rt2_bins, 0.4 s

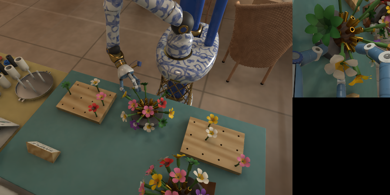R 355 -146 95, 52 69 -51, 84 -30 45, 58, tips 0 -36 147, 33 19 146, -31 18 147. Base. Camera 899 139 867, -55 -22 -81, -36 93 -1

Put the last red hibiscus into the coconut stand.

0 120 117 136 128 128 128 145 128 126 128 129 129 128 126 129 128 128 128 128
